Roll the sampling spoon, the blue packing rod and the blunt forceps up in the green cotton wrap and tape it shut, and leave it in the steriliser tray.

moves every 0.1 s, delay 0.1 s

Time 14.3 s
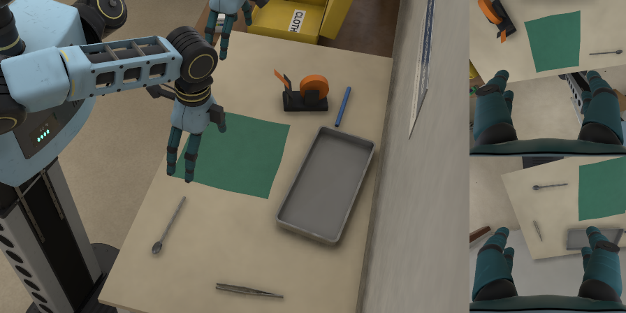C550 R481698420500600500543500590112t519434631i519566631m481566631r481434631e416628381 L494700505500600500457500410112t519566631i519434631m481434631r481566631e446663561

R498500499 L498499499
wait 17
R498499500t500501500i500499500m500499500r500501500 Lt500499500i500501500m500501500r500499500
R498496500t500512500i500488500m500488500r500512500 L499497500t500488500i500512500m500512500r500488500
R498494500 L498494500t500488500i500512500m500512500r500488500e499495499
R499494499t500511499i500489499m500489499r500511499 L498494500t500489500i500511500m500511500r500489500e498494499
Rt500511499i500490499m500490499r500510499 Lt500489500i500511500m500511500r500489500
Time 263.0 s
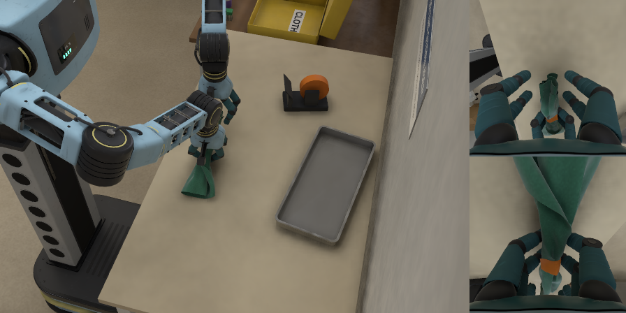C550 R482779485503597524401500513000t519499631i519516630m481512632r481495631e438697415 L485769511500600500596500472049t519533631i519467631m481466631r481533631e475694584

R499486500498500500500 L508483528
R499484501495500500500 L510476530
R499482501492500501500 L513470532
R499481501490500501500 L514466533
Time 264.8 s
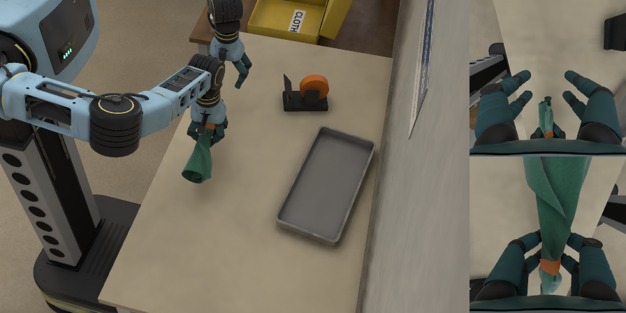C550 R483765485500600500401500514000t519499631i519516630m481512632r481495631e444686423 L492753529500600500596500473049t519533631i519467631m481466631r481533631e468686601

R549492485500504499500 L490467502
R555492483500504498500 L489464502
R557491483499504498500 L489462502
R557491482499505497500 L489464503
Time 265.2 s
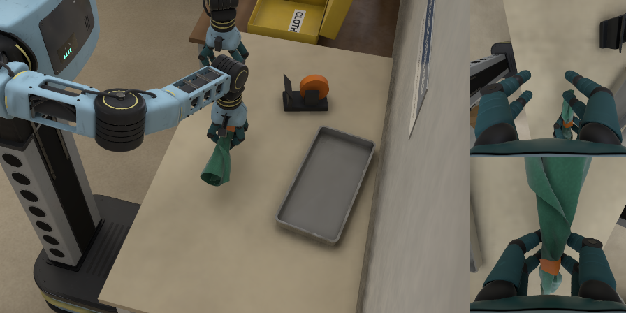C550 R497763482500600500402500517000t519499631i519516630m481512632r481495631e445687427 L490744530500600500596500473049t519533631i519467631m481466631r481533631e467684602

R557491482499505497500 L491473502
R554491483499505497500
R539493488
R522495492
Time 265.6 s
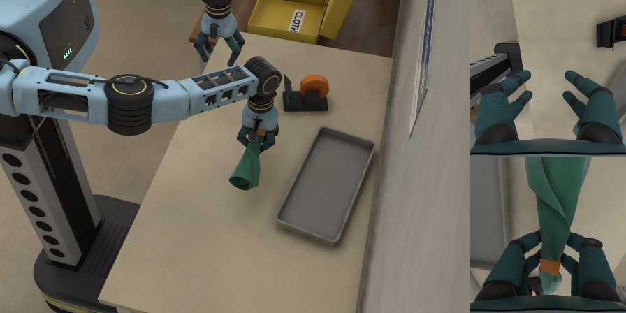C550 R517760476502600499403502523000t519499631i519516630m481512632r481495631e448690443 L487736531500600500596500473049t519533631i519467631m481466631r481533631e465681604

hold
R501498498
hold
R498499499500500499500
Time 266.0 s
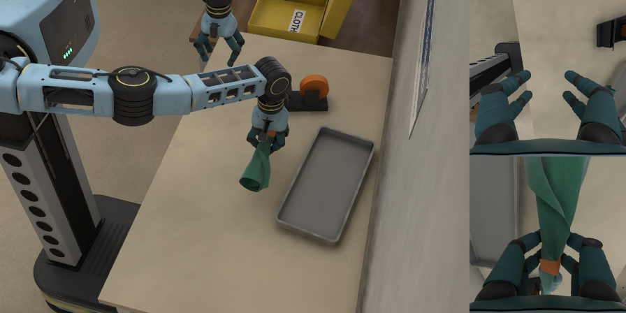C550 R519760476503600499403503523000t519499631i519516630m481512632r481495631e448690446 L487736530500600500596500473049t519533631i519467631m481466631r481533631e465681604

hold
hold
hold
R497498498
R495498497 B501501501
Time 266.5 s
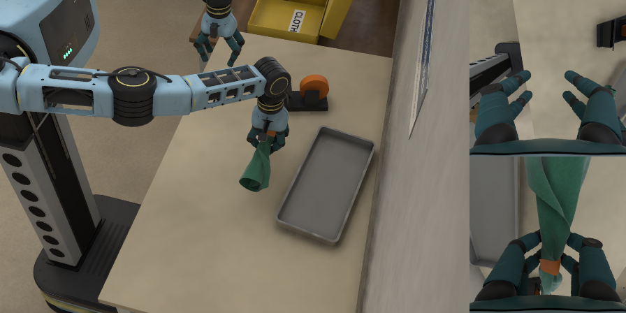C550 R519760476503600499403504523000t519499631i519516630m481512632r481495631e448690445 L487736531500600500596500473049t519533631i519467631m481466631r481533631e465681604

R493499495500501500500 B503501503
R490499494 B505502505
R488500491500502500500 B507503507
R485499489500502500500 B509504508
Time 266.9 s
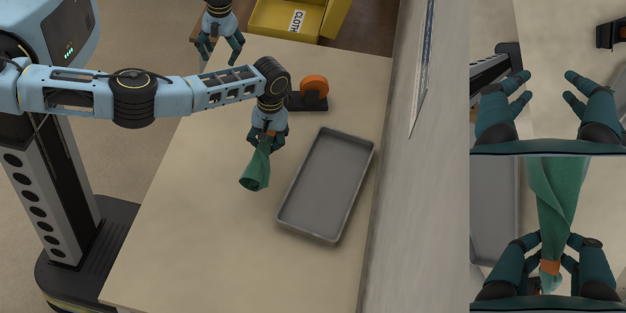C550 R519760476504600499403504523000t519499631i519516630m481512632r481495631e450690442 L489736532500600500596500473049t519533631i519467631m481466631r481533631e466681605

R483499487500503500500 B510504510
R480499484 B511504511
R478499482500503501500 B512505512
R475499481500503501500 B513506513
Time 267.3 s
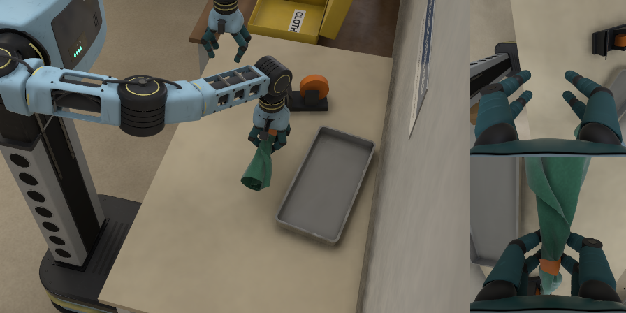C550 R520760477504600499403504523000t519499631i519516630m481512632r481495631e454688436 L492736535500600500597500476049t519533631i519467631m481466631r481533631e467681607

R474499480500504501500 B514506514
R473499480500504500500e489492466 B515506515
R472498478501504500500e489490467 B515507516
R471499477501504501500 B516507516
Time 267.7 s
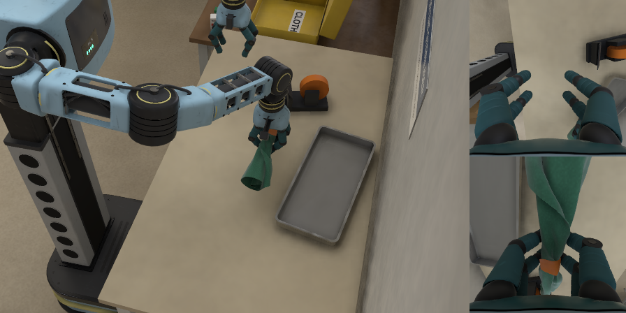C550 R520760477504600499403504523000t519499631i519516630m481512632r481495631e461686429 L497736540500600500598500480049t519533631i519467631m481466631r481533631e470681612

R471498477500504501500 B516507516
R471499477500504501500 B516507516
R471500477500504501500 B515507516
R471499478500504501500 B515507515
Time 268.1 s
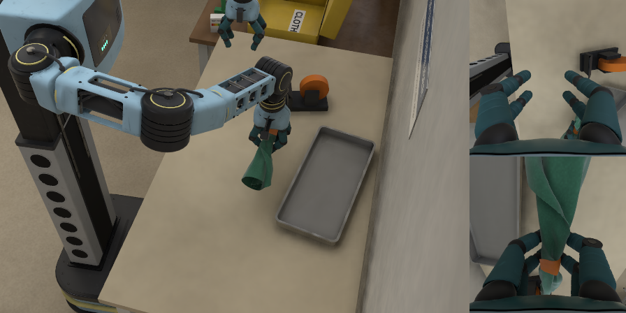C550 R520760477504600499403504522000t519499631i519516630m481512632r481495631e469683422 L503736547500600500599500485049t519533631i519467631m481466631r481533631e472680618

R472499479500504501500 B515506515
R474499480500504501500 B514506514
R476500481500503501500 B513505513
R478499482500503501500 B512505512
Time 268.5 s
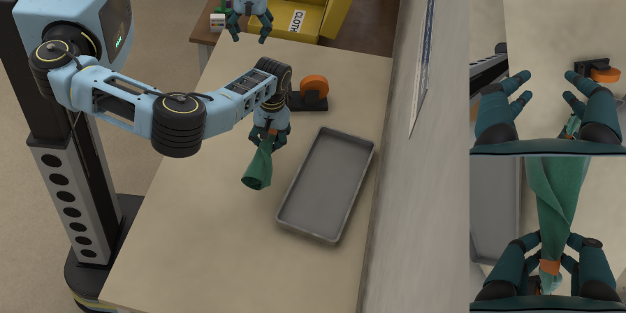C550 R520760477504600500403504523000t519499631i519516630m481512632r481495631e473682419 L507736553500600500599500488049t519533631i519467631m481466631r481533631e474680622

R479499484500503500500 B511505511
R482499486 B509504509
R484499488500502500500 B508503507
R487499490 B506503506
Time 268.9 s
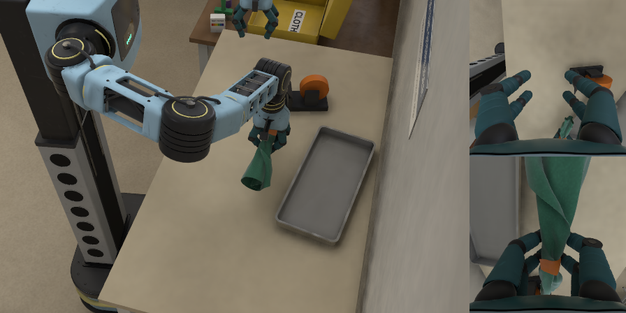C550 R520760477504600500403504523000t519499631i519516630m481512632r481495631e477681415 L511736558500600500600500492049t519533631i519467631m481466631r481533631e475680626

R490499492500502501500 B505502505
R493499495
R495499497
R497499498499500500500
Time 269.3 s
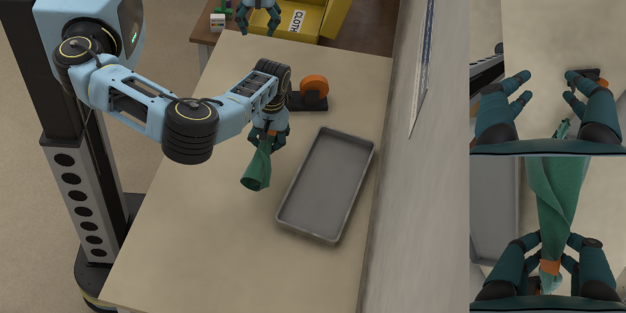C550 R519760476503600500403503523000t519499631i519516630m481512632r481495631e478681414 L512736560500600500600500493049t519533631i519467631m481466631r481533631e476680627

hold
hold
R499500500
hold
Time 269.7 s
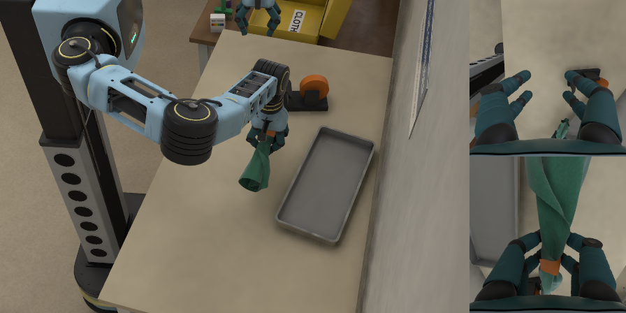C550 R519760475504600499403504523000t519499631i519516630m481512632r481495631e478681414 L512736559500600500600500493049t519533631i519467631m481466631r481533631e476680627

hold
hold
hold
hold
R518500495500501499500
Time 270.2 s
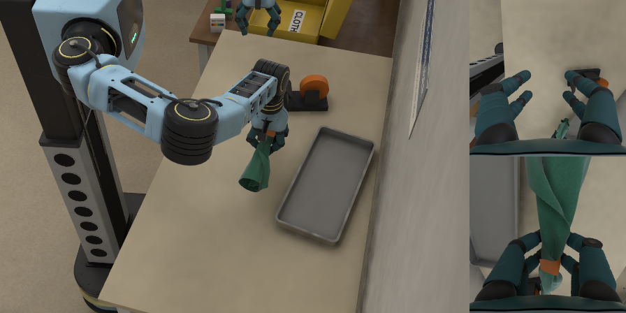C550 R519760475503600499403504523000t519499631i519516630m481512632r481495631e478681414 L512736559500600500600500493049t519533631i519467631m481466631r481533631e476680627

R537501490500503498500
R554502486499504498500
R560503484499505497500
R561503484499505497500
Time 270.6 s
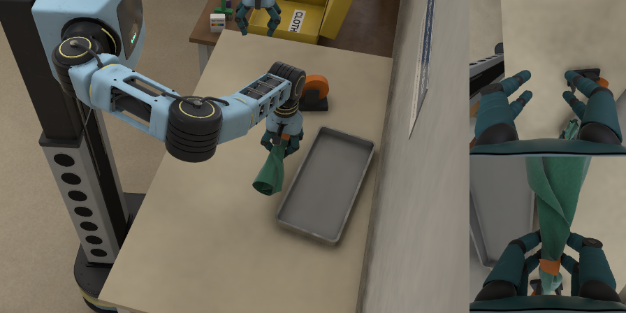C550 R532761472504600498404505526000t519499631i519516630m481512632r481495631e481682419 L512736559500600500600500493049t519533631i519467631m481466631r481533631e476680627

R560504484499505496500
R552508486499505496500
R542513488
R528520492
